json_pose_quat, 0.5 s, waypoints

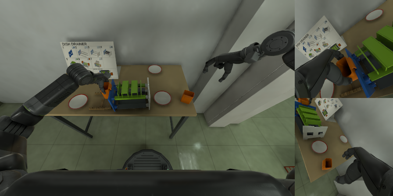R 478 -340 290, 0 1 -100, 82 57 0, 70, tips 15 4 124, 24 89 125, 6 89 125, -10 40 66, -22 39 60. L 510 269 161, 0 -2 -100, -100 -7 0, 65, tips 16 -5 125, 23 -85 125, 6 -85 126, -10 -43 56, -22 -42 51. Base. Head 0 52. Camera 82 -1 628, 59 0 -81, 0 -100 0
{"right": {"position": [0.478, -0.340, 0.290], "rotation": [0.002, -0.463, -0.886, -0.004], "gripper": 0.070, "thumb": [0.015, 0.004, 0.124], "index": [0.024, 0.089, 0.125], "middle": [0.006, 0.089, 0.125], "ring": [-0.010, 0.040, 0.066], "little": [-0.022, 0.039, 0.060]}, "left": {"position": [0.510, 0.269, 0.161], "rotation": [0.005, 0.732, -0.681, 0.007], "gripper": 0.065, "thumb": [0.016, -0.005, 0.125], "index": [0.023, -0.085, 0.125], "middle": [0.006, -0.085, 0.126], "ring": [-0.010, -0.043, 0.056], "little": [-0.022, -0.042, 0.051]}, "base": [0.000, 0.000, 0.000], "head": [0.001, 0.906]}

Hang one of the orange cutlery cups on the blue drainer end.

{"right": {"gripper": 0.071, "index": [0.024, 0.090, 0.125], "middle": [0.006, 0.090, 0.125], "little": [-0.021, 0.039, 0.060]}, "left": {"position": [0.510, 0.268, 0.139], "rotation": [0.006, 0.732, -0.682, 0.008], "gripper": 0.051, "thumb": [0.017, -0.022, 0.124], "index": [0.023, -0.077, 0.125], "middle": [0.005, -0.078, 0.125]}, "head": [-0.001, 0.904]}
